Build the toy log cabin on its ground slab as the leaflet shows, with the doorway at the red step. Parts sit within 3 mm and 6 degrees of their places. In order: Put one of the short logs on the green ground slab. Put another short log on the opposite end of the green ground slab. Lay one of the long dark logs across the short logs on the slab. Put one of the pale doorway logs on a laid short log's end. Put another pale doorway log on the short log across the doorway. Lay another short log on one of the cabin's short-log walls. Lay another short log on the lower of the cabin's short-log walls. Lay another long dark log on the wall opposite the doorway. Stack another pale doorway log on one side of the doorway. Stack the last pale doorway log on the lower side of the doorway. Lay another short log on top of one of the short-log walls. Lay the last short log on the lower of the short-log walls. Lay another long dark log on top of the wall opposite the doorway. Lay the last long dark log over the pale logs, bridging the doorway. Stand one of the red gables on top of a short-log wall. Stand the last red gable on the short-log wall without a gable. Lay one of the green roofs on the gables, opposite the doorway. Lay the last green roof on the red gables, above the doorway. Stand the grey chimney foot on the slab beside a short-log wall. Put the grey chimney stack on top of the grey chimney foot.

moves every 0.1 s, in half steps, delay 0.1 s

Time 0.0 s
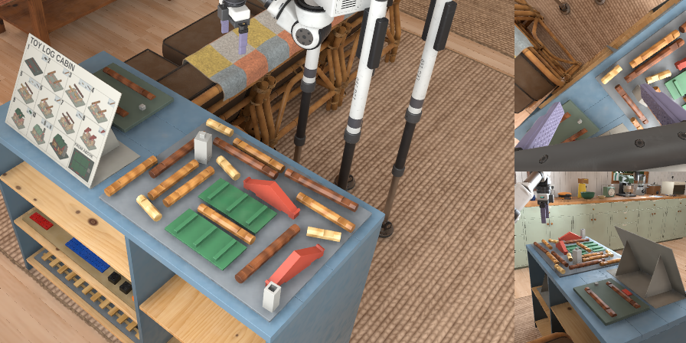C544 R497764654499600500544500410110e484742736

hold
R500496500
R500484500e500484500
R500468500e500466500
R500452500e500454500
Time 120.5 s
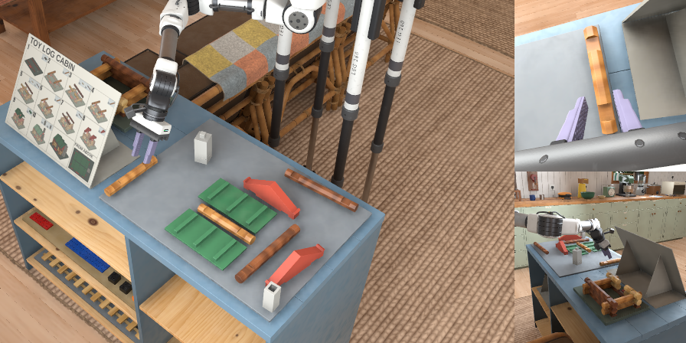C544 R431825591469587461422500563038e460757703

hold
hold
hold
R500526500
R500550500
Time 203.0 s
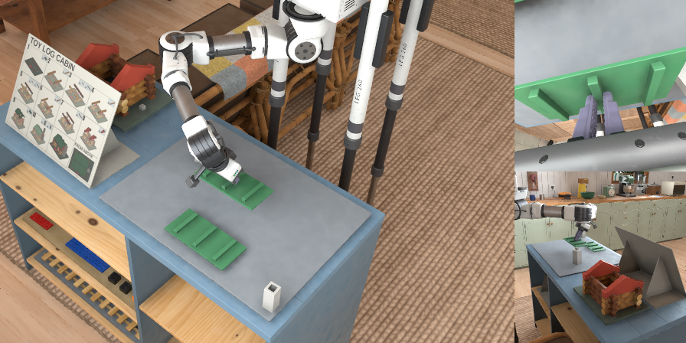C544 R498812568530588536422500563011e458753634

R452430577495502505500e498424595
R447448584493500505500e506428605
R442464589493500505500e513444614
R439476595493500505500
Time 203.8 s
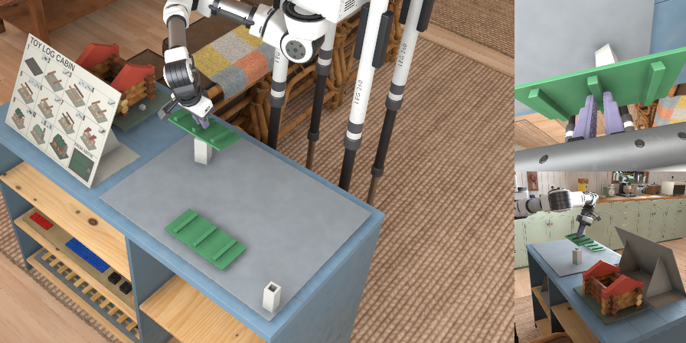C544 R476797603522594527423500564011e463736674

R435480594493500507500e556464597
R433480592493500507500e560464588
R433480592493500507500e560478584
R431480591491500506500
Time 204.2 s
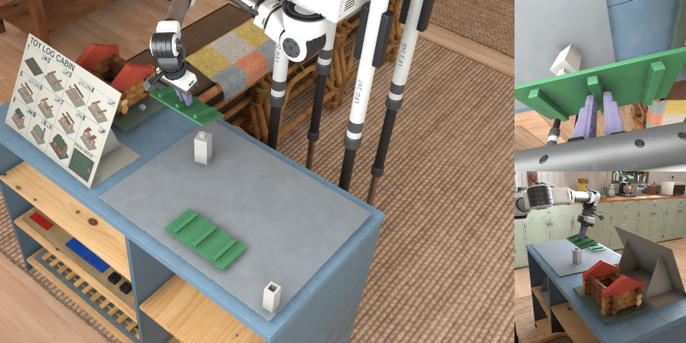C544 R461792625517596521423500563011e477731699

R431478591493500507500
R430478589493500507500
R430478589493500507500
R428482589493502507500
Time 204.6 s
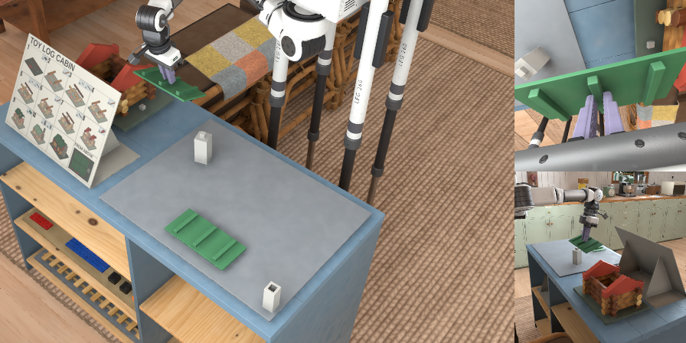C544 R449788642514598516423500563011e486731709

R428486589492500509500
R428492589490500508500
R425494590490500508500
R424496588493500507500
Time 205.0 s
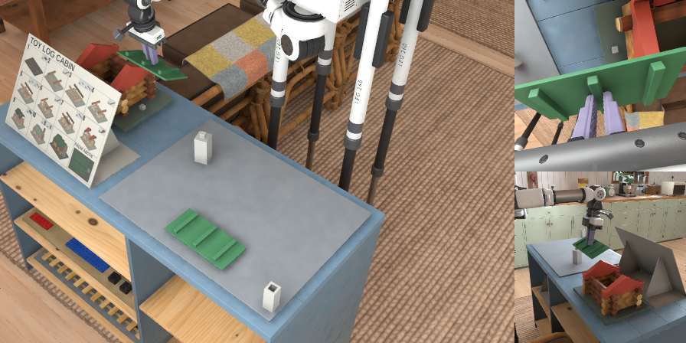C544 R434786661509599510423501564011e494734717

R424496588493500507500
R424496586493500507500
R424496586492500509500
R427498581492500509500
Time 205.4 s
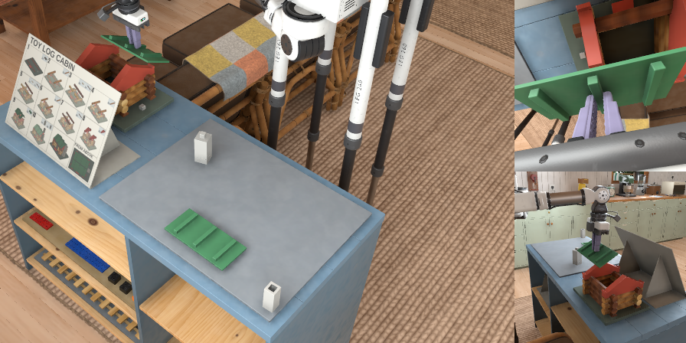C544 R417784682504600504423501563011e496738720

R433506569493500507500
R453528549
R473550526
R488560508500500502500
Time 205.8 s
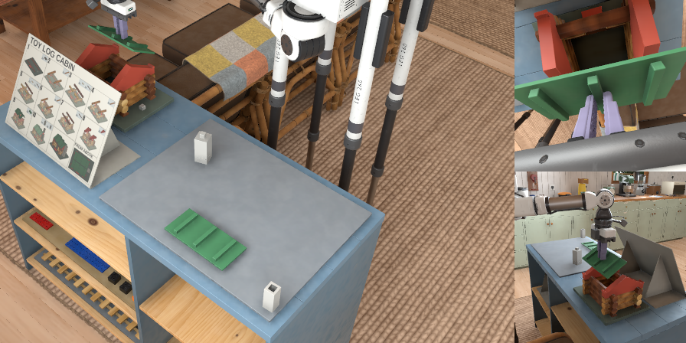C544 R408788693501600500423501563011e494741719

R496554501
R498534498
hold
R500500498
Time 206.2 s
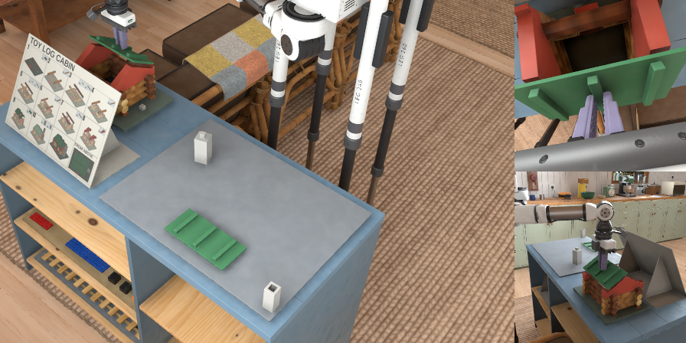C544 R407797693500600500423500563011e493746719

hold
R500500500
R498504500503502505500
R498510502505504507500
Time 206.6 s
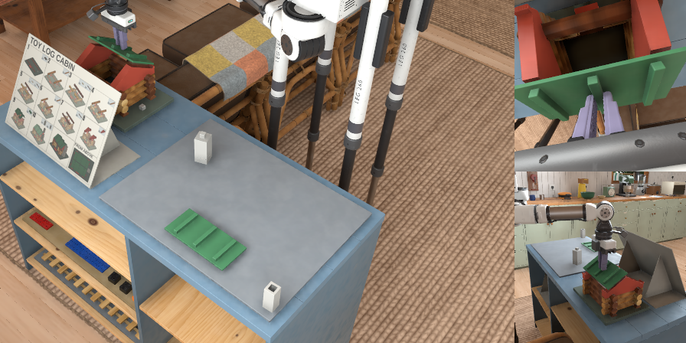C544 R407797693500600500423500563011e493746719

R500512502
R500512500
R503508496
R503504494
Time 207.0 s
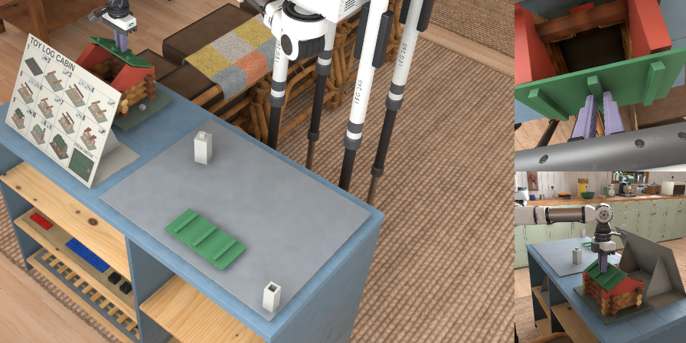C544 R407800693497600502424496565011e494747720

R502504498498500498500
R500506500497498495500
R500508502497496495500
R498508500
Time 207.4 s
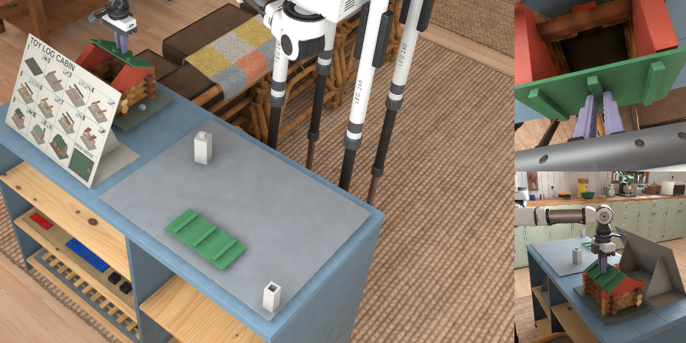C544 R407801693499600501423499564011e494747720

hold
R500502500498500500500
hold
hold
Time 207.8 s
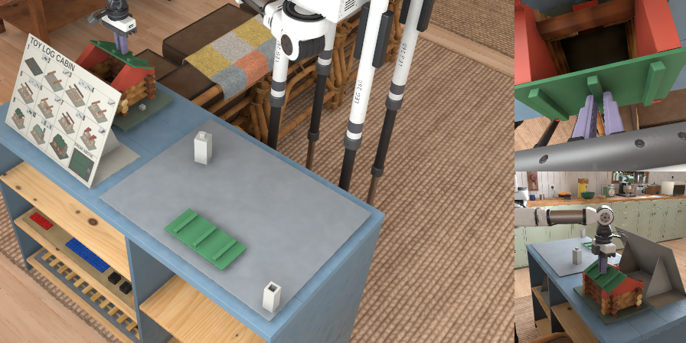C544 R407801693500600500423500563011e493748719

R498502500
R498500500
hold
R498500500500500500513
hold
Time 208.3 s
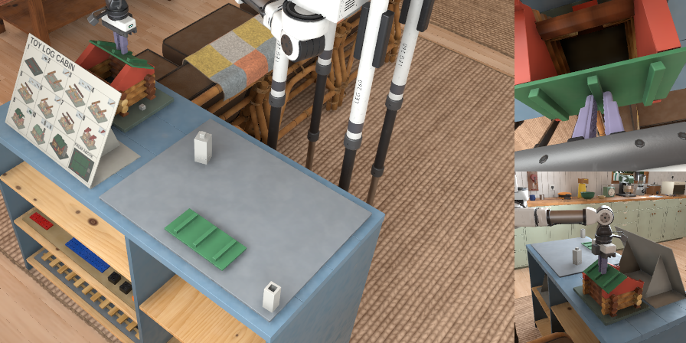C544 R407801693500600500423500564011e493748719

hold
R500500500
hold
hold
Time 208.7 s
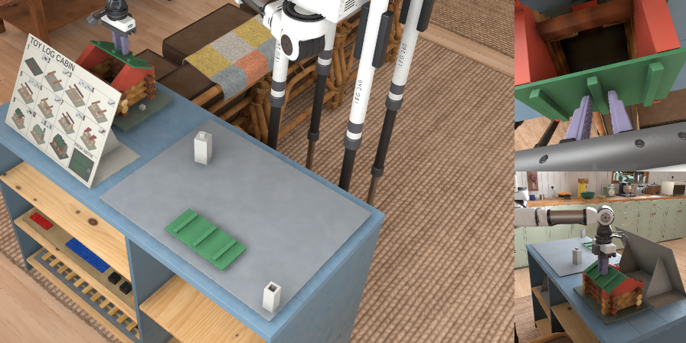C544 R407801693500600500423500564024e493748719

R500496500
R500478500
R502458498
R508446491
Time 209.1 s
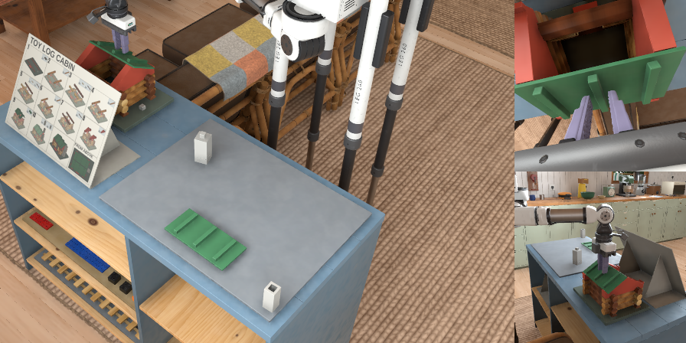C544 R407799693500600500423500564024e493747719

R514448478498500502500
R531464453495500503500
R545484429493500505500
R556496412493500505500
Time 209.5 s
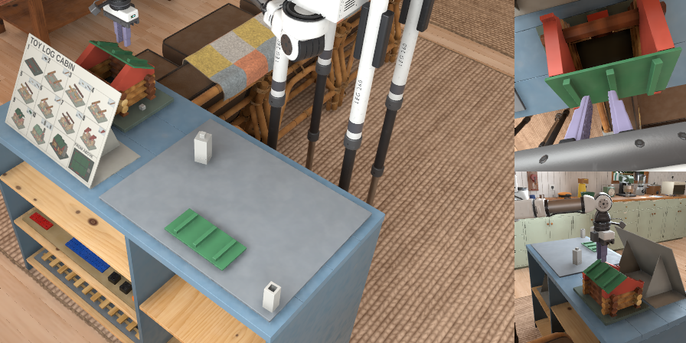C544 R411790686498600498423500563024e495742720

R559500405493500505500
R560506401493500505500e509512508
R558510401491500505500
R556516400491500505500
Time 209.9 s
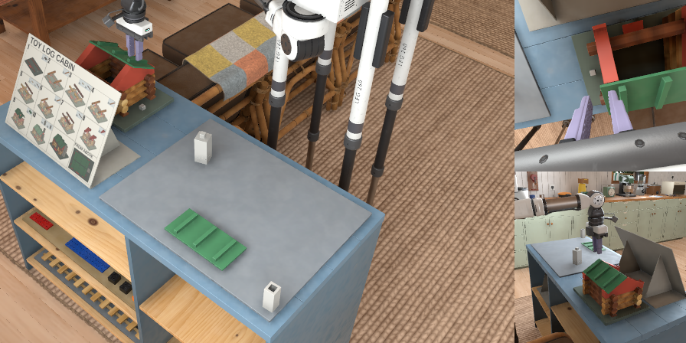C544 R423791666494600494423499563024e499743723

R554520400491500505500
R554524400493500505500
R554524400493500505500
R552524399491500505500
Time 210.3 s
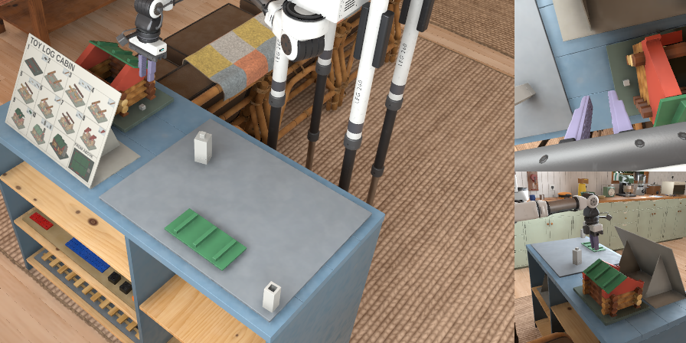C544 R434795646490599489423499563024e498746722

R550522399491500505500
R550522399491500505500
R550522399493500507500e456512464
R548522399493500507500e449516455
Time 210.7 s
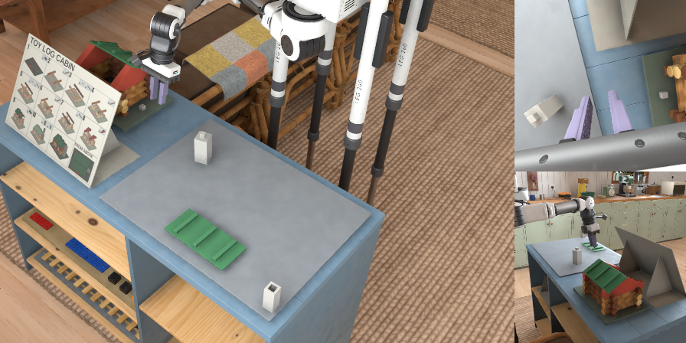C544 R444800625486598483423500564024e491747718

R548522399491500505500
R546522398491500505500
R546522398493500505500
R547522396493500507500
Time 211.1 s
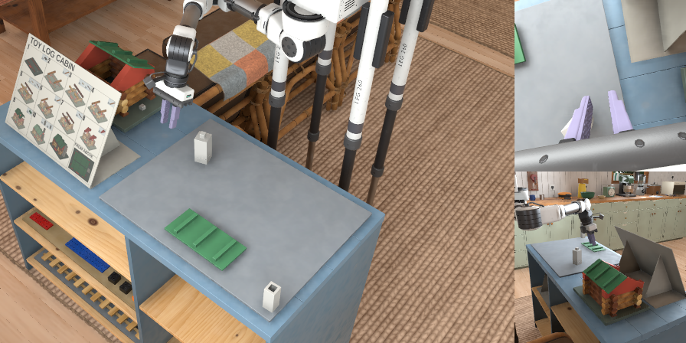C544 R453804603482596478423500564024e480750707

R547522396493500507500
R545520396491500505500
R544520398493500505500
R542520398493500507500
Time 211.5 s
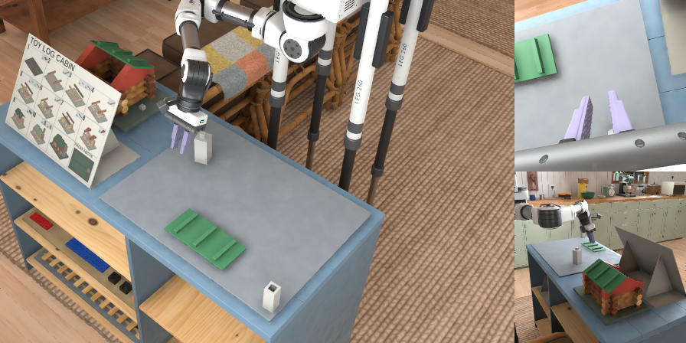C544 R462809582478594473423500564024e468751690

R545522396493500507500
R543520396491500505500
R543520396491500505500
R541520395493500507500
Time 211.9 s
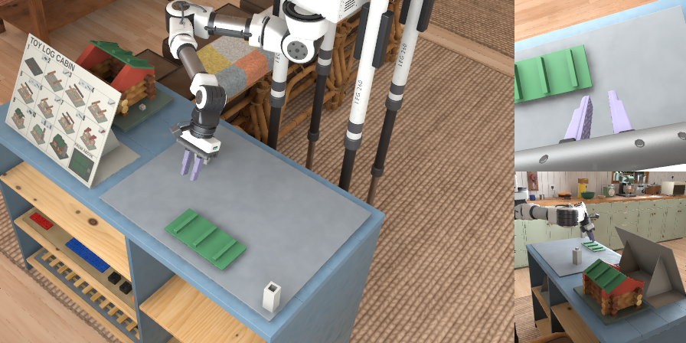C544 R471813560474591468423500564024e459754667

R541520395493500507500
R540520397493500505500
R540520401493500505500
R533516418493500505500
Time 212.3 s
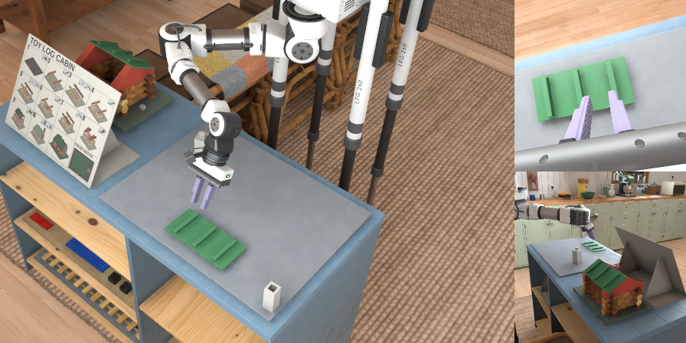C544 R479817538470589464423500564024e457758643

R523512441
R509506469498500502500
R502500490498500502500
hold
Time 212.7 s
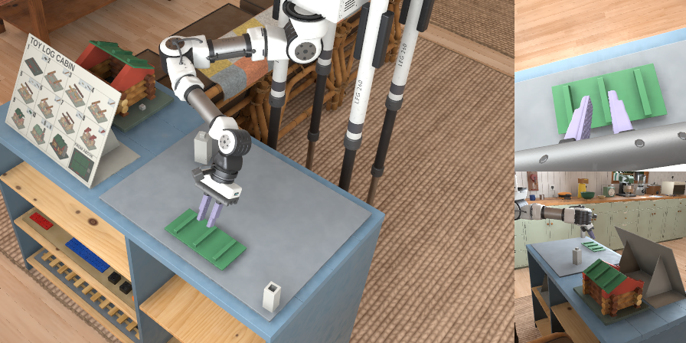C544 R483819527468587462423500564024e459761629

hold
R500500500
hold
R500510500
R500528502
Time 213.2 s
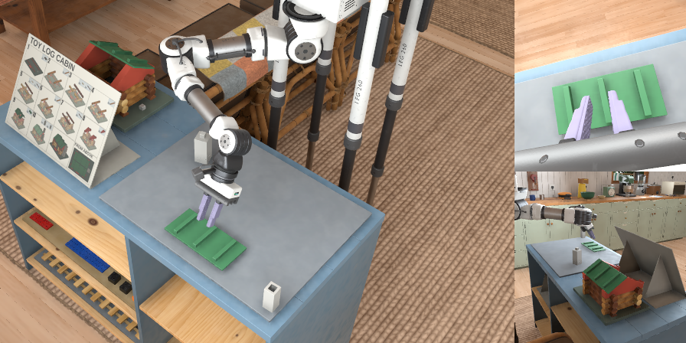C544 R483819527468587461423500564024e459761629

R500546502
R500558502
R500554500
R502540500
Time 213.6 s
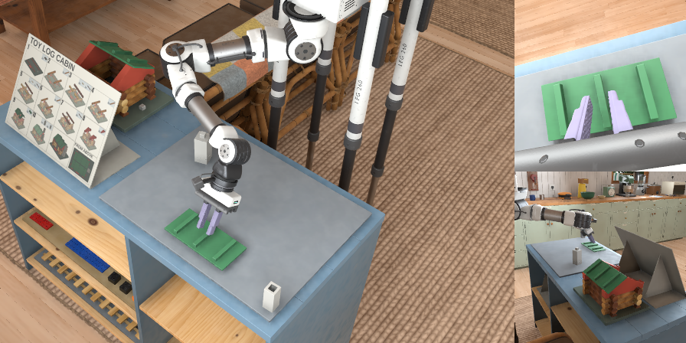C544 R482829528468587462423500564024e459765629

R500524500
R500510500
hold
hold
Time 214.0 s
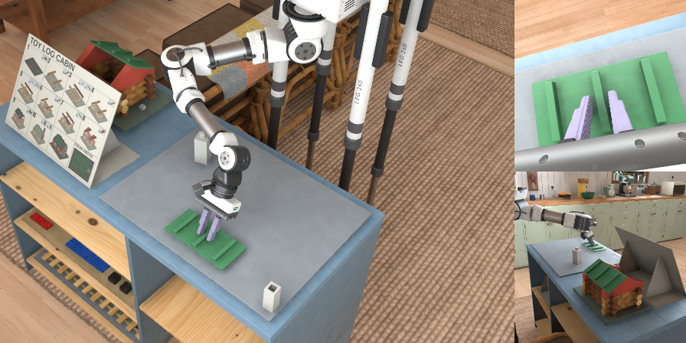C544 R483833528468587461423500564024e459769629

R500500500500500500476
hold
hold
hold
hold
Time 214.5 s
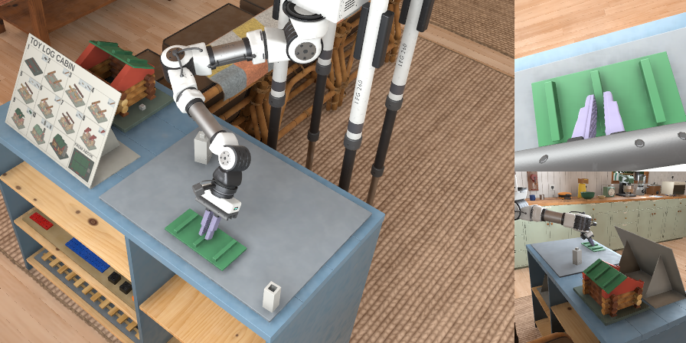C544 R483833528468587461423500564012e459769629

hold
R500494500
R500482500
R500466500
R498452500
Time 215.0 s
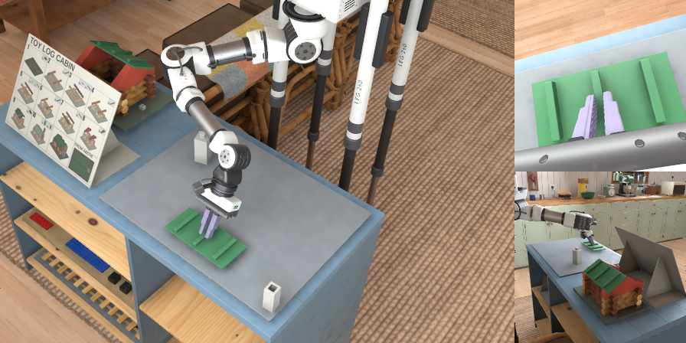C544 R483831528468587461423500564011e459768629

R500452502
R500462500
R500480500
R498490500
